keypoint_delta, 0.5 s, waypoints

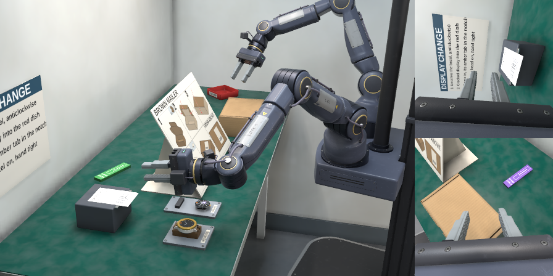R 129 586 2026, -50 76 -43, -65 0 76, 51. L -151 604 1213, -96 13 26, 13 99 -3, 24. Base. Camera 766, 0 39 92, 100 0 0

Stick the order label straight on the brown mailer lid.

R500500500500500500500500500 L490548500510530495499532499 B500500500
